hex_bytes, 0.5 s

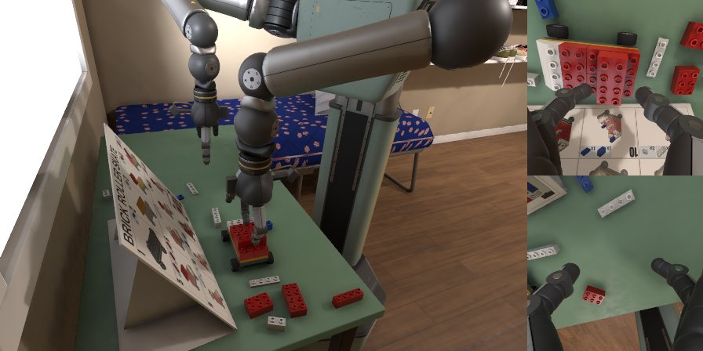R -141 394 802, -1 100 0, -12 0 99, 75, tips 0 -47 145, 23 98 134, 0 46 146, -23 102 129. L -5 428 512, -1 100 2, 34 2 -94, 45, tips 0 31 145, 23 -101 130, 0 -32 147, -23 -100 131. Base. Camera 530, 3 50 86, 100 -5 0

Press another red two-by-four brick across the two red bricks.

80080080080080080066C8008008008008008008008008008008008008047FC6F97CC7F9417A7B8008008008007F37F28008008008007F57F3800800800
